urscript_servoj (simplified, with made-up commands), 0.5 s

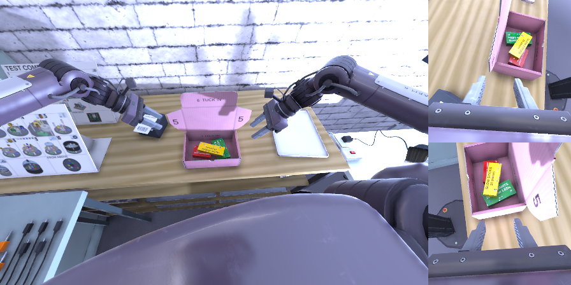R joints 108 91 -107 120 -65 21 54, 412 -285 167, 17 51 -84, 94 -35 -2, 50. L joints 101 38 -109 82 -49 42 53, 559 69 184, -9 -65 -76, -99 10 4, 50. Torso joints 760. Base. Head -18 56. Camera 122 -22 609, 53 -17 -83, -31 -95 0
right: servoj([1.8771, 1.5908, -1.8709, 2.0884, -1.1349, 0.3725, 0.9487])
right: rq_move(139)
left: servoj([1.7700, 0.6578, -1.8986, 1.4225, -0.8593, 0.7282, 0.9214])
left: rq_move(140)
set_torso([0.760])
set_base([0.000, 0.000, 0.0000])
set_head([-0.3135, 0.9765])

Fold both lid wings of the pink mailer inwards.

right: servoj([1.8204, 1.4521, -1.8504, 1.6806, -1.1026, 0.6815, 0.6406])
left: servoj([1.7732, 0.5117, -1.9724, 1.1906, -0.8507, 0.9389, 0.7231])
